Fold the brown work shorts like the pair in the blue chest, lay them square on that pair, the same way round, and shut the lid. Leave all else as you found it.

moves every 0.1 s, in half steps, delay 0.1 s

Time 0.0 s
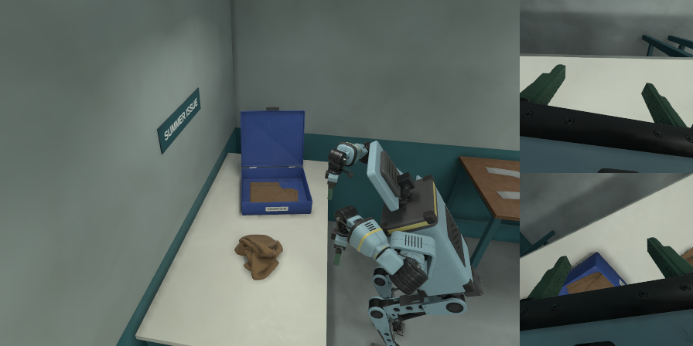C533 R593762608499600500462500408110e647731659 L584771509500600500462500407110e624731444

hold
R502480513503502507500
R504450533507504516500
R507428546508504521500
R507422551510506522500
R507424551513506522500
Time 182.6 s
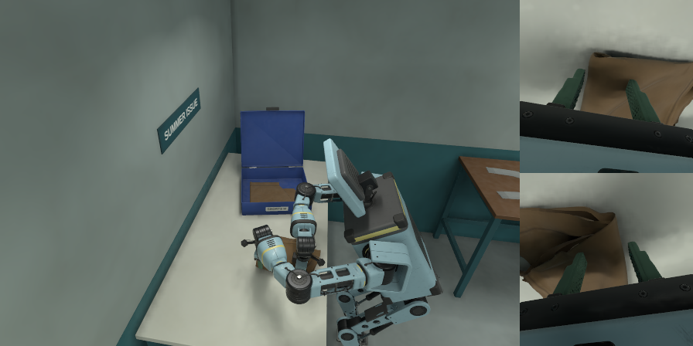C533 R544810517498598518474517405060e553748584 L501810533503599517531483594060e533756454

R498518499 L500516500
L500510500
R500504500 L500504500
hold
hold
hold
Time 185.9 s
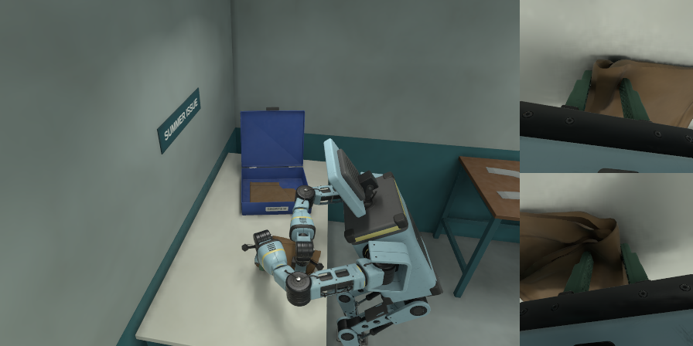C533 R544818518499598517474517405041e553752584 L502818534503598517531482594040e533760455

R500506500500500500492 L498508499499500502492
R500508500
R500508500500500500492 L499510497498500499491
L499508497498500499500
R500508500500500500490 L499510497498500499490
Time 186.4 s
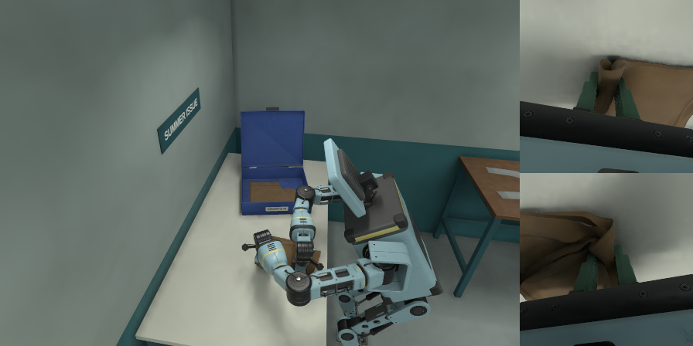C533 R544818518498598518474517405022e553752584 L502818534503598518531482593023e533760455

hold
R502510501498500499492 L500512500497500501491
R502508501 L500510500
R502510501499500497494 L501510498498500499491
R502508501501500498494 L499510497500500500491
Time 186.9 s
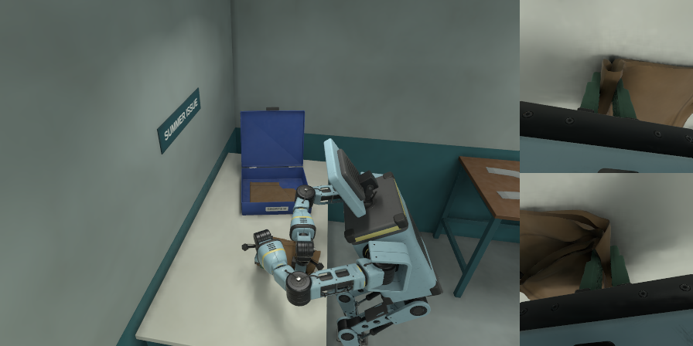C533 R544817518497598518474517405013e553752584 L502817534503598517531483594017e533760455

R503508499500500500494 L498510499500500500492
L498508499498500499492
L501508498498500499492
R501508498
hold
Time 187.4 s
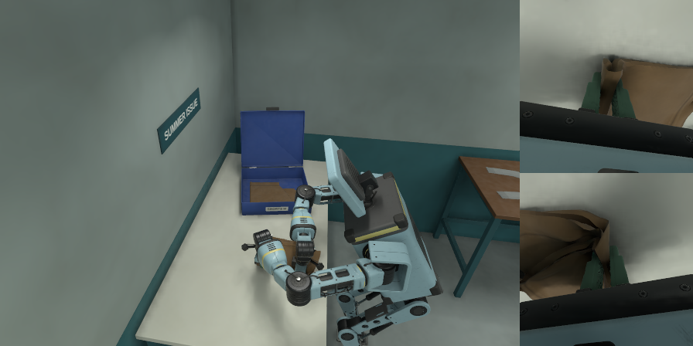C533 R544817518497598518473517405011e553751584 L502817534503598518531482593015e533760454

hold
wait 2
R502506501 L498508499
R502500501 L500500500
R502492501498498496500 L501492503497500501500
R503486502 L501486503
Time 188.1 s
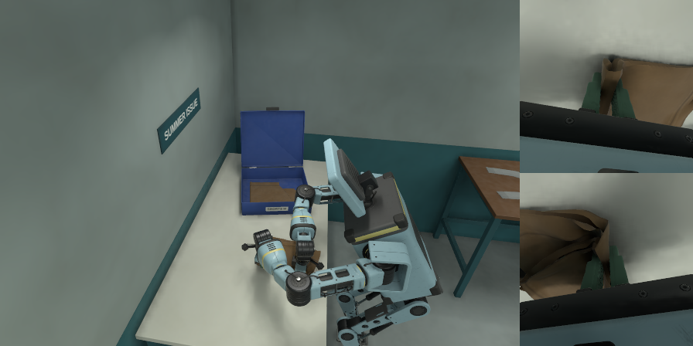C533 R544816518498598518474517405010e553751584 L502817534503598518531482593015e533759454

R502480504 L501480505498500499500
R504474509 L503474511498500499500
R504470516 L502468515497498501500
R505468522497500501500 L503466518497498501500
R506468525 L505464519
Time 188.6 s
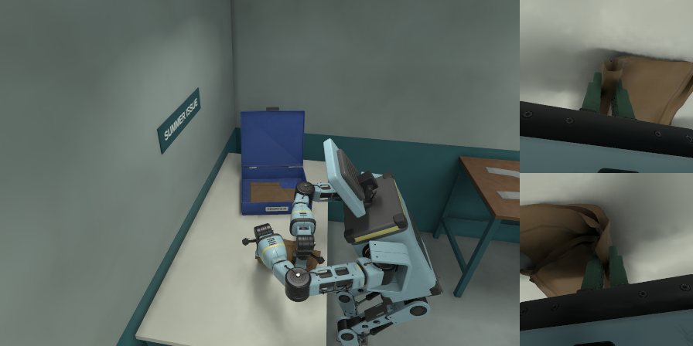C533 R545810521499599517475516405010e553748587 L503810536503599515530485594014e532756457

R504468524498498499500 L505466519498498499500
R505468522 L505466519
R505468522498500499500 L505468519497498501500
R506468520 L505468519497498501500
R505468522498500499500 L505466519
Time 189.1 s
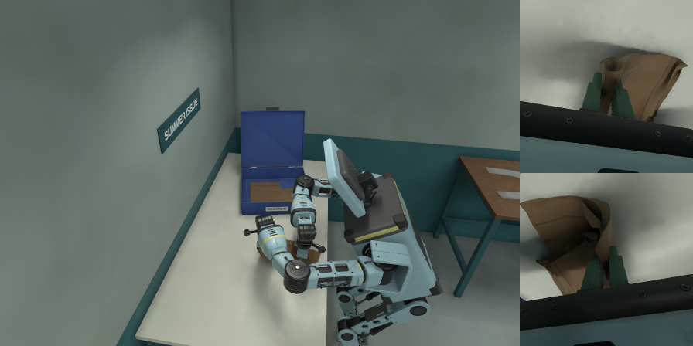C533 R546801527498599515475514404010e553744595 L504801541503599513529486595014e531752462

R505468522 L505466519498498499500
R506466525497498501500 L504466521497496501500
R507466527497498501500 L504464524497496501500
R507466527496498500500 L505464522496496500500
R507466527 L507466523496498500500
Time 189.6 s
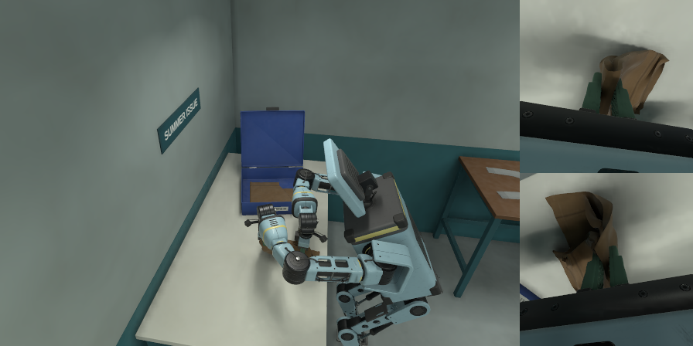C533 R548792534498599513477512404010e553739603 L505792547502599512527488596014e531747468

R507466527497498501500 L505466522496498500500
R507466527497498501500 L504464524497498501500
R508464529496498500500 L504464524497496501500
R507464530496498500500 L507466523497496501500
R506466529 L507466523496498500500
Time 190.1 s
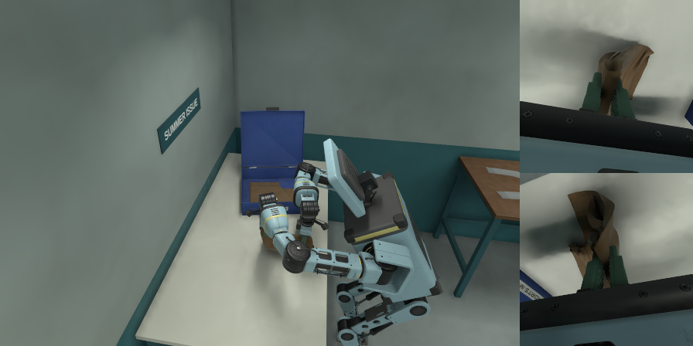C533 R550782541497600509478508403010e555735612 L507783553502600508524492597014e531741476

R506468525498498499500 L505466522496498500500
R505480515 L502478513497498501500
R503492507498500499500
R500500500
hold
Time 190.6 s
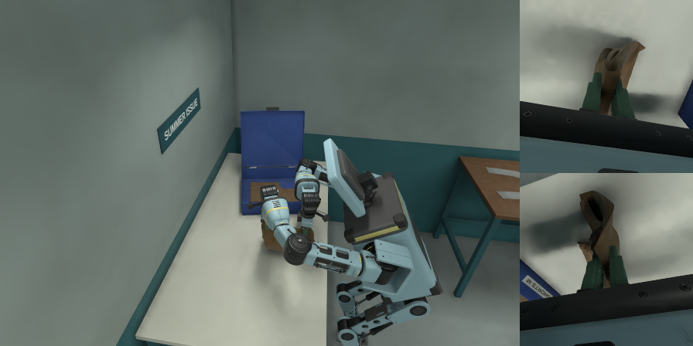C533 R551777546497600507479507402010e557733618 L508777557501600506523494597014e533737482

hold
hold
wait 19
R503484511500498500500e512470512 L504484509500498500500
R507470523499496502500e521452522 L505470519500496500500
R508464529499496502500e523458528 L506462525500496500500
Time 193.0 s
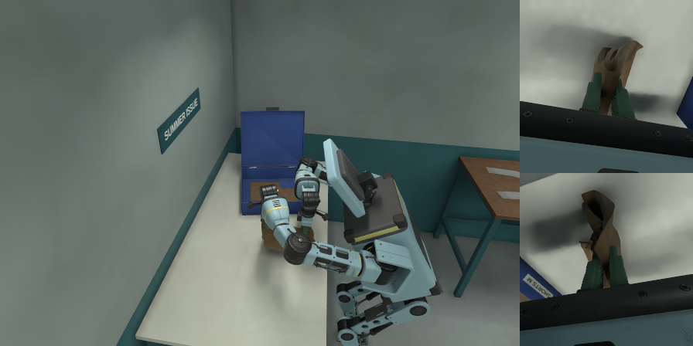C533 R551775547497600508480507402010e558731619 L508775558501600506522494597014e533736483

R507466530500496500500e517478527 L506464525500496500500
R506464529500496500500 L505464522
R507464527501496498500 L504464521500496500500
R507466527503496499500e520474524 L505464522500496500500
R505468526502496501500e526464523 L504466521502496501500
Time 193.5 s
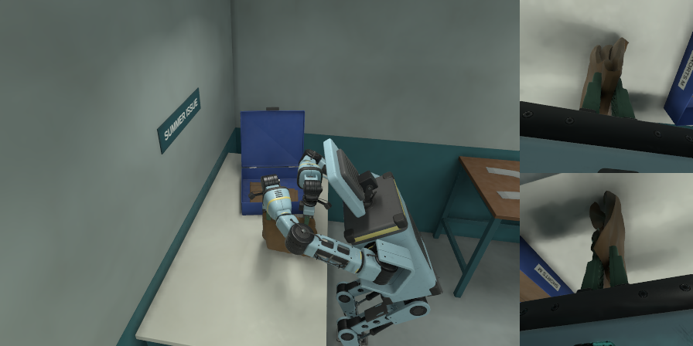C533 R553766555496600507484507402010e563724626 L509766564501600506519494598014e535731490

R504478516e520472517 L503478514
hold
hold
hold
hold
